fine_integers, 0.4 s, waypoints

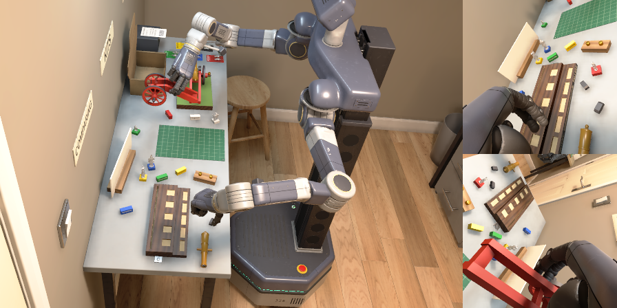R 541 16 1083, 48 0 -88, 0 100 0, 42, tips 16 18 125, 24 74 125, 6 75 125, -10 43 56, -22 42 51. L 406 510 987, 0 -1 -100, -65 76 -1, 34, tips 15 -22 124, 23 -72 125, 6 -71 125, -10 -40 66, -21 -39 60. Base. Camera 492 1443 2138, -9 -72 -69, -99 2 12
54065,1644,108258,5,26436,-68,4191,1566,1752,12458,2427,7433,12541,617,7453,12543,-1035,4305,5618,-2193,4154,5088,40570,50952,98730,10784,-29466,118,3417,1528,-2224,12436,2322,-7152,12534,613,-7130,12527,-986,-4001,6627,-2141,-3947,5963,0,0,0

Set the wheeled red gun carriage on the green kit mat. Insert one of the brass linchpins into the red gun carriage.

54096,1503,108241,100,26441,-44,2833,1600,3555,12113,2241,6553,12453,576,6493,12252,-978,4186,5631,-2152,4151,5082,40570,50884,98813,10712,-29500,40,3427,1495,-2159,12434,2305,-7231,12527,610,-7174,12523,-992,-4003,6600,-2076,-3956,5896,-2792,6856,11
